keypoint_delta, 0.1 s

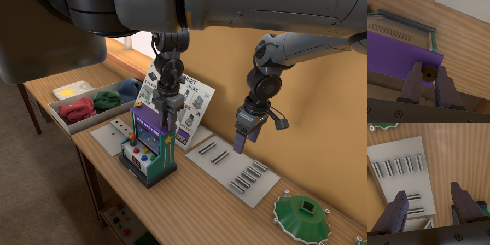R 218 466 529, 0 100 0, -72 0 -70, 68. L -27 477 621, 0 100 0, 79 0 -61, 24. Base. Camera 728, 3 60 80, 100 -6 0

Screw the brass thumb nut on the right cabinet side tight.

R500500500500500500500500500 L500500500481500491519500509
